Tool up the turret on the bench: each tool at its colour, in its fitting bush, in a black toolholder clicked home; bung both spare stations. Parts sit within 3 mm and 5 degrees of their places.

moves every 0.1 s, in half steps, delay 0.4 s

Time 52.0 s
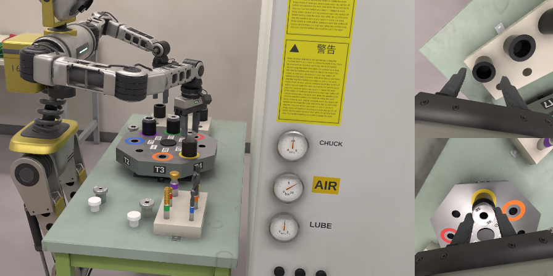C521 R492653655500600500435500424043e452596595 L457662779500600500560500420068e392588804

R500502500500500500517
hold
R500500500
R500494500
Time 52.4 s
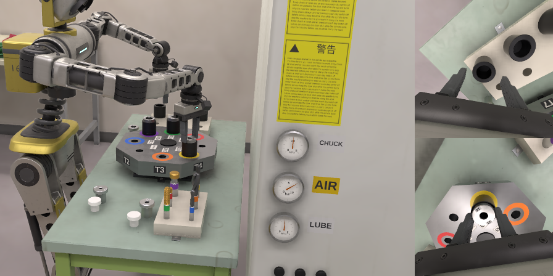C521 R492656655500600500435500424043e452597595 L457662779500600500560500420068e392588804

R498478499
R501464493
R506460464
R510466432500500500470
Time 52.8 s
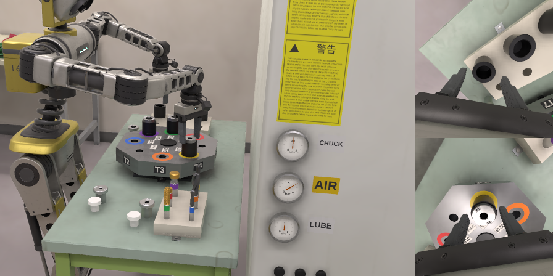C521 R492656655500600500435500424060e452597595 L457662779500600500560500420068e392588804

R515476407
R516486396
R516494393
R516500393
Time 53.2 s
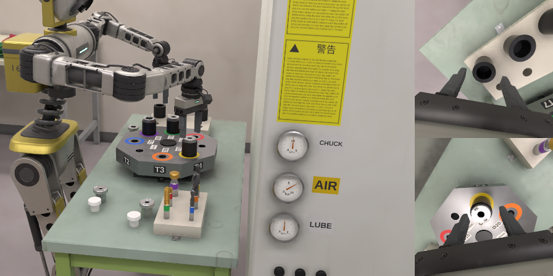C521 R493648648500600500435500424052e450593589 L457662779500600500560500420068e392588804

R517506391
R517510394
R516514408
R511516427497500500500
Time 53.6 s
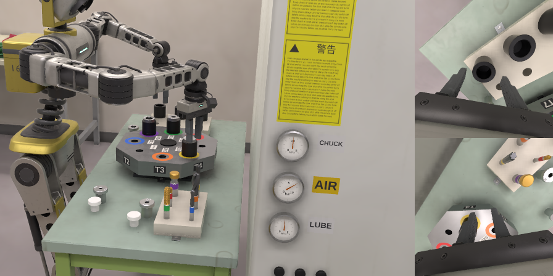C521 R496647625500600501435501424030e443592576 L457662779500600500560500420068e392588804

R506514454
R504508475
R502504491
hold
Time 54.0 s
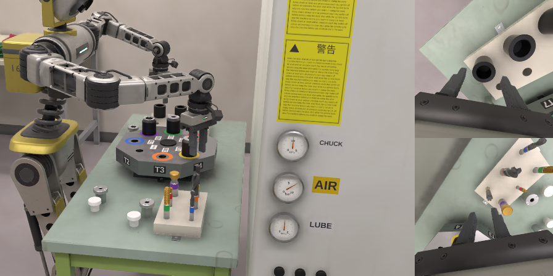C521 R499649605500600500435500424030e437593569 L457662779500600500560500420068e392588804

hold
hold
R499516502
R499534502
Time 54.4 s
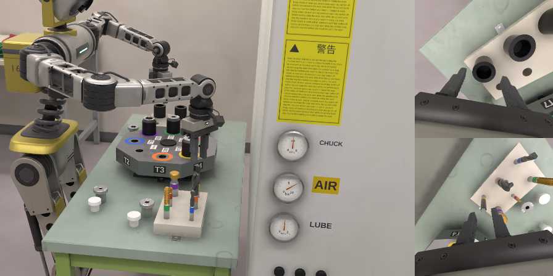C521 R500651602500600500435500424030e436593568 L457662779500600500560500420068e392588804

R499554502
R500562500
R500554500
R502536501
R502518501
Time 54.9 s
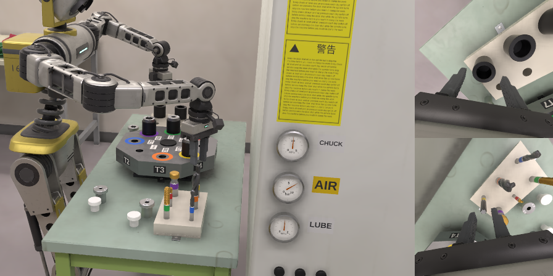C521 R500655602500600500435500424030e437596568 L457662779500600500560500420068e392588804

R500508500
hold
hold
R500500500500500500470
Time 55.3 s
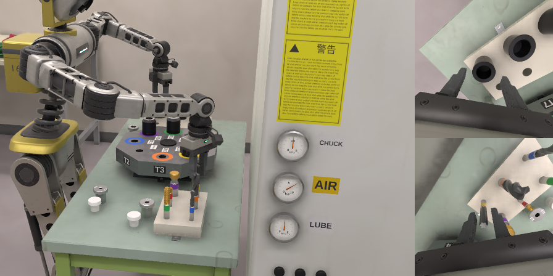C521 R500665602500600500435499424030e437600569 L457662779500600500560500420068e392588804

hold
hold
hold
hold
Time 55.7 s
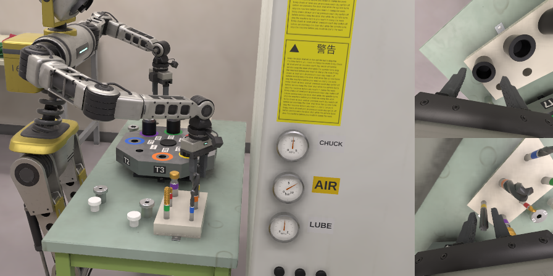C521 R500666602500600499435500424029e437600569 L457662779500600500560500420068e392588804

hold
R500484500
R500462500
R500438500
R499424504e498464493
R497416523e504458501
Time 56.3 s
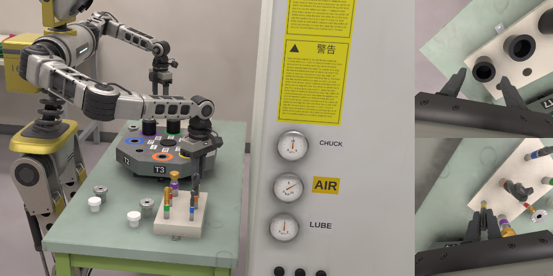C521 R500665602500600499435499424013e437599569 L457662779500600500560500420068e392588804

R495418542
R492422562500500500500
R489430575
R487436581
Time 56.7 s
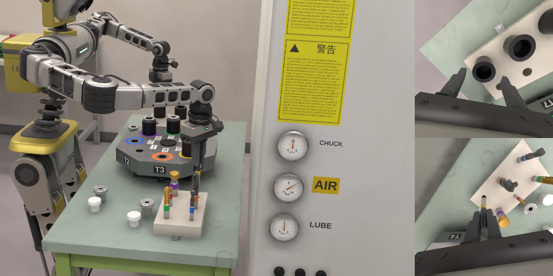C521 R500650604500600500435500424013e437593568 L457662779500600500560500420068e392588804

R486440586
R488448590
R487454594
R486464596
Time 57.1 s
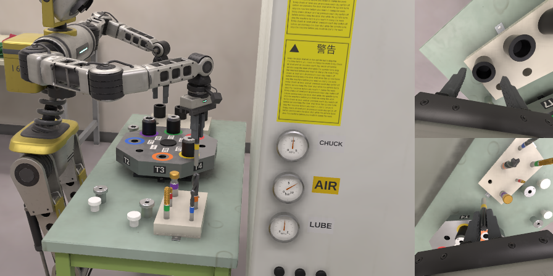C521 R497635619500600499435500424013e442586574 L457662779500600500560500420068e392588804

R486474596
R487490584
R491502569
R494506543
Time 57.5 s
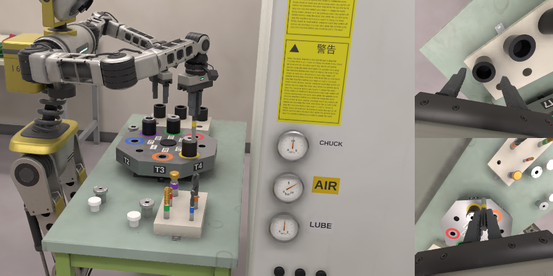C521 R494625639500600499435500424013e448581585 L457662779500600500560500420068e392588804

R497506523
hold
hold
hold
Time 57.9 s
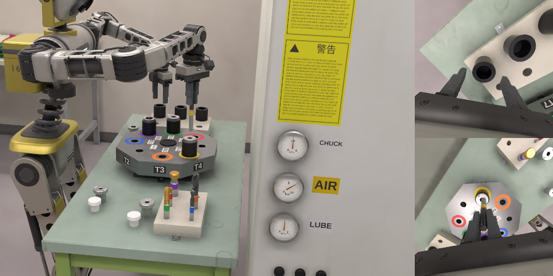C521 R492624654500600499435499424013e452580595 L457662779500600500560500420068e392588804

hold
R498514499
R497530500
R497536500
R500532500
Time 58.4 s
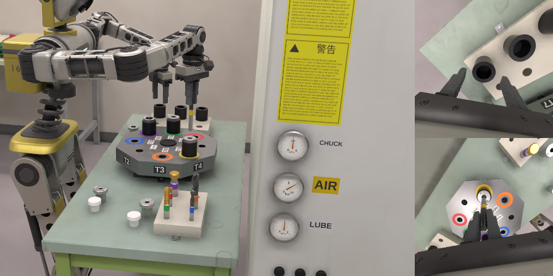C521 R492625655500600500435500424013e452581596 L457662779500600500560500420068e392588804

R500530500
R500532500
R500540500
R500546500
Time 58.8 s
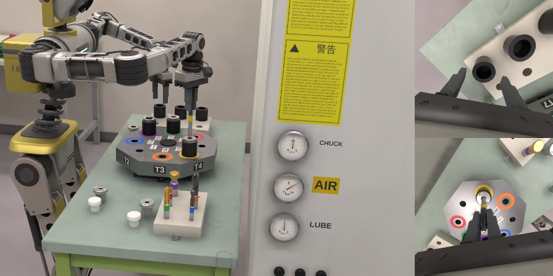C521 R492632655500600500435500424013e452584595 L457662779500600500560500420068e392588804

R500542500
R500530500
R500514500
hold
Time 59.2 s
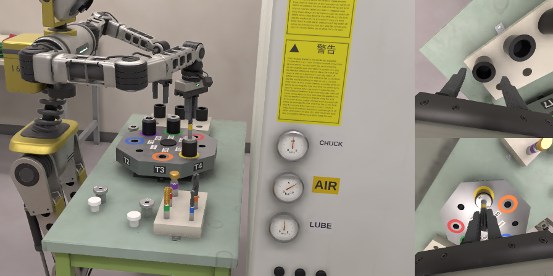C521 R492640655500600500435500424013e452588595 L457662779500600500560500420068e392588804

R500502500
hold
R500502500500500500517
hold
R500500500
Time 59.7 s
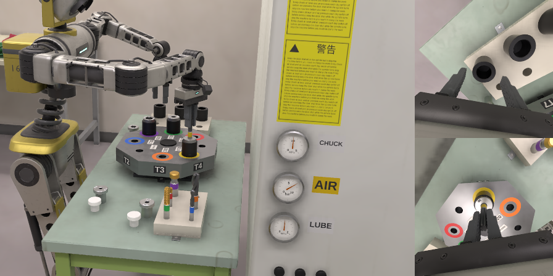C521 R492644655500600500435500424013e452590595 L457662779500600500560500420068e392588804

R500496500
R500492500
R500480500
R500462500
R500442500
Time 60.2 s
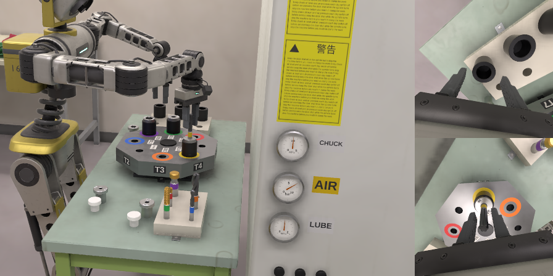C521 R492644655500600500435500424030e452590595 L457662779500600500560500420068e392588804

R498434493
R493448467
R488472437500500500516
R486500415e467494428
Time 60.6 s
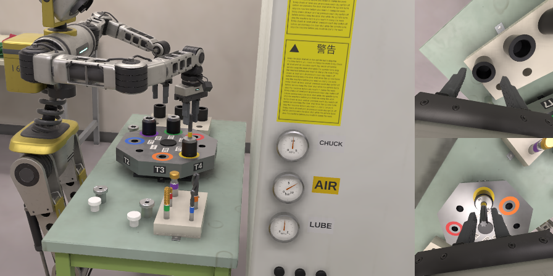C521 R492638655500600500435500424030e452586595 L457662779500600500560500420068e392588804

R484518404e461504423
R483534402
R482544407
R482554410
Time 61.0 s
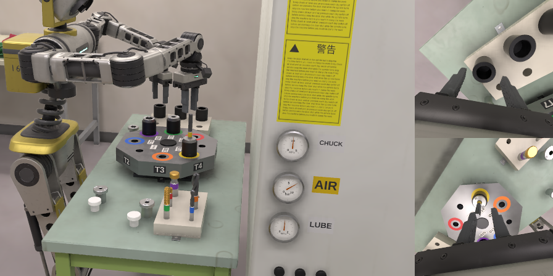C521 R490629646501600500435500424046e448583585 L457662779500600500560500420068e392588804

R486558415
R486566420
R486570428
R489566440
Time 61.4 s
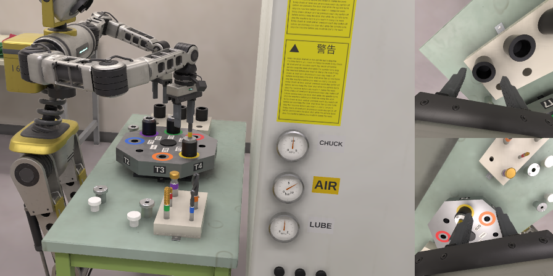C521 R487637625501600500435500424046e438588569 L457662779500600500560500420068e392588804

R493554457
R497536475
R498520486
R498508496
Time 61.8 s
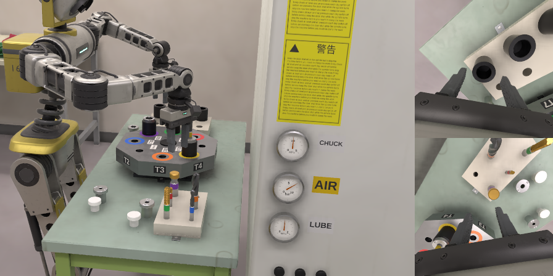C521 R483651609500600500435500424046e429594561 L457662779500600500560500420068e392588804

hold
hold
hold
R500514500
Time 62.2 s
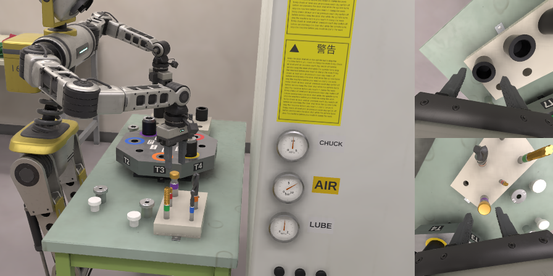C521 R483658604500600500435500424046e426595559 L457662779500600500560500420068e392588804

R499530502
R499548502
R502556501
R500548500
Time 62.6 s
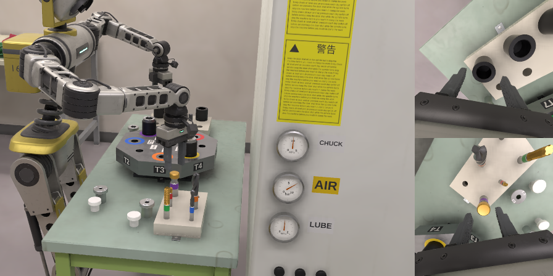C521 R483659604500600500435500424046e426596559 L457662779500600500560500420068e392588804

R500532500
R500516500
R500508500
hold
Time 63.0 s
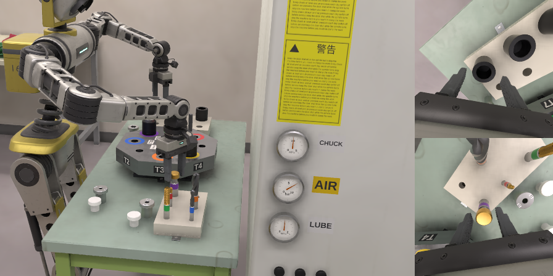C521 R482670604500600500435500424046e427600560 L457662779500600500560500420068e392588804

hold
R500500500502500501460
R500500500502500501460
R500500500500500500463
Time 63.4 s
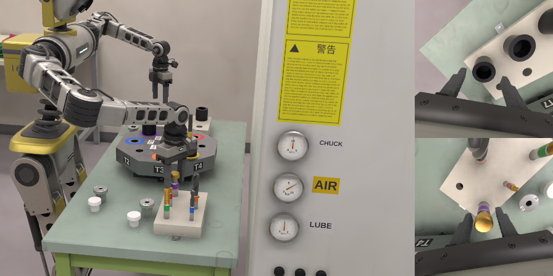C521 R482672604500600500435500424046e427601561 L457662779500600500560500420068e392588804

hold
hold
hold
hold
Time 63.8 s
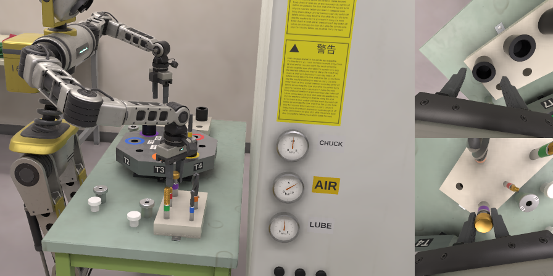C521 R482672604500600500435500424029e427601561 L457662779500600500560500420068e392588804

hold
R500480500
R500458500
R502432501
R498418506
R491418534e510462503
R482430565
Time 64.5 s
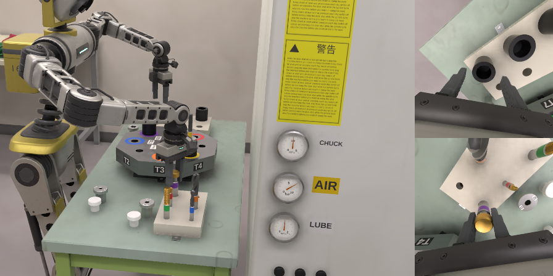C521 R483668604500600500435500424029e427600560 L458662779500600500560500420068e392588804

R475442587
R473448596
R469456600
R469458603
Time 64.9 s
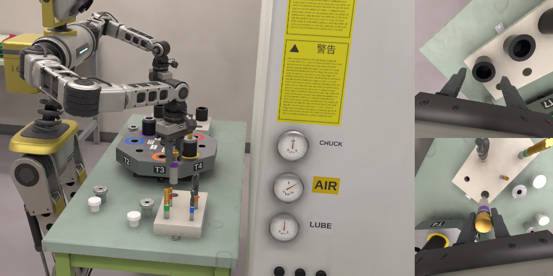C521 R480652611500600500435500424029e429593561 L457662779500600500560500420068e392588804

R469462603
R469464603
R469466603
R468468605
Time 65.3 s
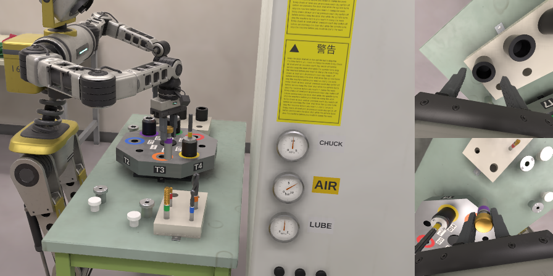C521 R474642632500600500435500424029e438590570 L457662779500600500560500420068e392588804

R470470606
R468472605
R468476605
R469478608
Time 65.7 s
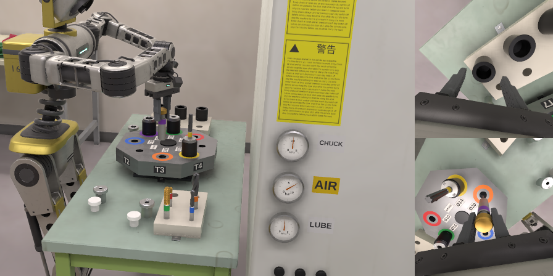C521 R468635654500600500435500424029e448586585 L457662779500600500560500420068e392588804

R467482609
R468486605
R471496595
R476504578
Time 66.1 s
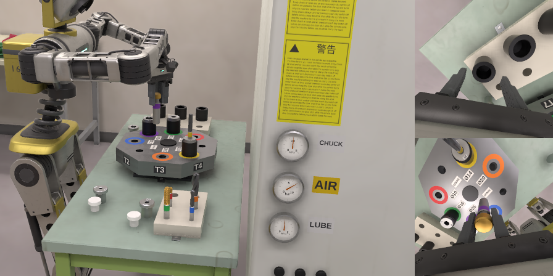C521 R461630677500600500435499424029e455583606 L457662779500600500560500420068e392588804

R486506550
R493504525
hold
R500500500
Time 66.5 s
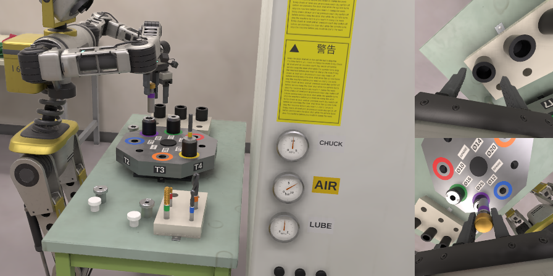C521 R455630698500600500435499424029e456581626 L457662779500600500560500420068e392588804

hold
hold
R499514502 L498514499
R497530500 L497530498
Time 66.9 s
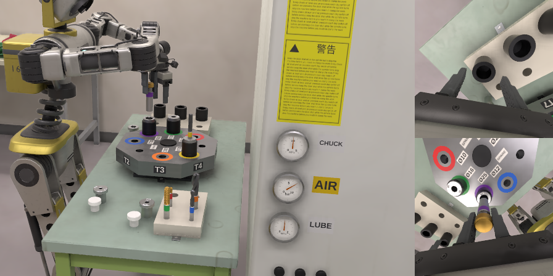C521 R454630701500600500435500424029e455581629 L457662779500600500560500420068e392588804

R497536500 L500548497
R500532500 L500556500
R500530500 L500548500
R500530500 L498534499
R501538498 L500518500
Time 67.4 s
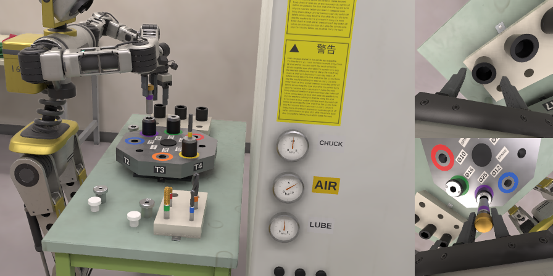C521 R454635701500600500435500424029e455584629 L457666778500600500560500420068e394589804

R500544500 L500508500500500500460
R500540500 L500502500500500500460
R500528500 L500502500500500500460
R500514500 L500502500500500500490
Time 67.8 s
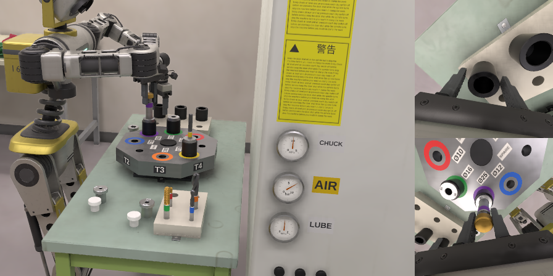C521 R454642701500600500435500424029e456588629 L457675778500600500560500420068e397589803

L500502500500500500490
L500502500500500500490
hold
hold
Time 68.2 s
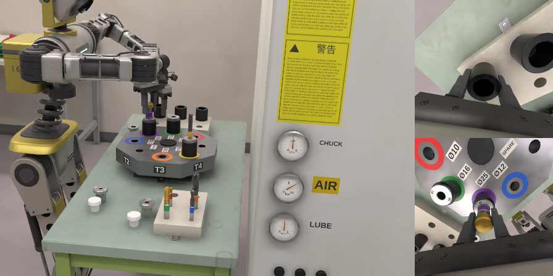C521 R454650701500600500435500424029e456591629 L457676778500600500560500420050e398589803

hold
R500504500500500500517 L500482500
R500502500 L500462500
L501434498
R498492499 L498414496
R498476499 L498408480
R501456498 L495414461
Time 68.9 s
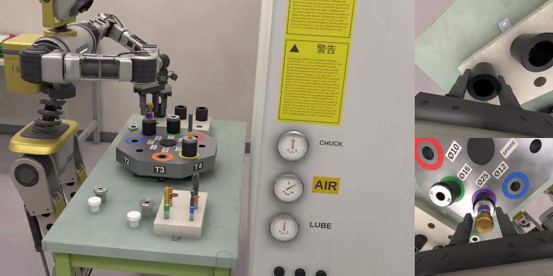C521 R454650701500600500435500424046e456591629 L457673778500600500560500420050e396589804

R501442493 L493420438
R501438483500500500514 L491424424
R504458447500498500500 L489428417
R508486412500496500500 L488432414
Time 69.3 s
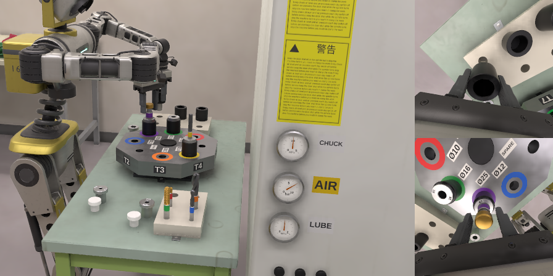C521 R454645701500600500435500424046e456589629 L457655774500600500560500420050e392588804

R510510393500494500500 L489436410
R508522389500492500500 L489438407
R508528389500492500500 L486442408e586492481
R511530389499490502500 L487446406e594484475
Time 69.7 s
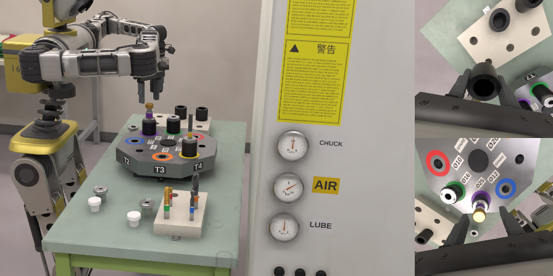C521 R455636691500600500436500423060e456584618 L454640758500600500560500420050e399588803

R510532391499490502500 L487450403e604474462
R510534391500490500500 L487456400
R510536391498490499500 L485460399
R509538392497490500500 L487466398
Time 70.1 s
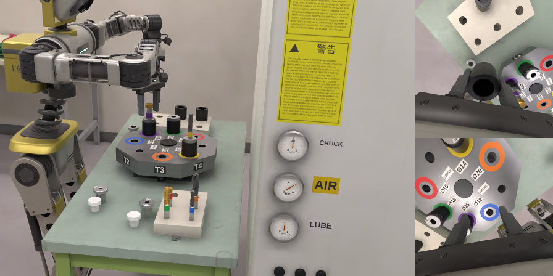C521 R457642667500600501441500419060e452588594 L451628738500600500560500420050e417587800

R510538393499490502500 L486476395
R510540393500488500500e430508421 L486488392e589466407
R510542393500490500500e428504430 L485504394e577472403
R507542394500490500500 L485522399e565486398
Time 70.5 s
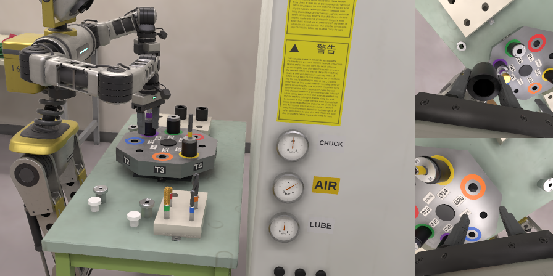C521 R459650644500600500448500415060e441592574 L448620717500600501560501420050e440580786

R509542395498490499500 L488548412e553510410
R511544396498492499500 L493570425e542530424
R511546396500494500500 L494586447e531546445
R509546398500494500500 L496594463e520548462
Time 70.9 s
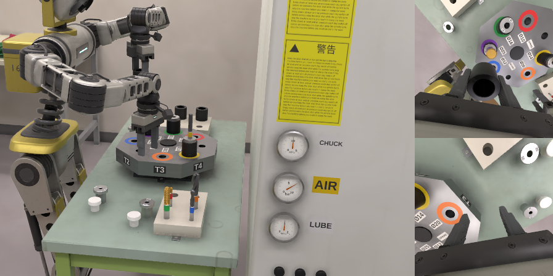C521 R461658621500600501454500411060e426594558 L445621694500600501560501420050e457575765

R508542409 L498588480
R507536427498496499500 L499572492
R504524452 L500546497
R503512474 L500522500
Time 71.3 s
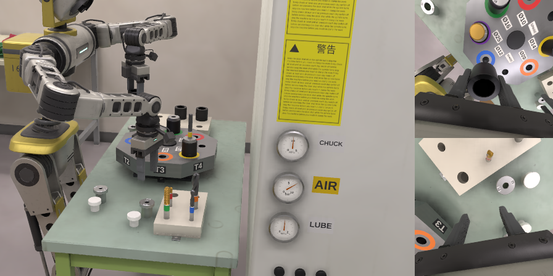C521 R463668598500600501459501409060e412595551 L443639682500600500560500420050e464583751

R500504490 L500506500
R500502497
hold
hold
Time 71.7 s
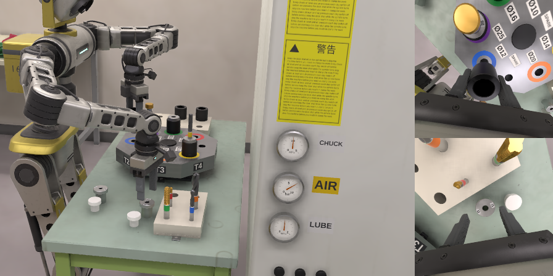C521 R464674587500600500461500408060e407596549 L443650681500600500560500420050e465590749

R499506502 L500512500
R500514503 L500528500
R500522503 L500534500
R500526500 L500530500
R499524502 L500530500
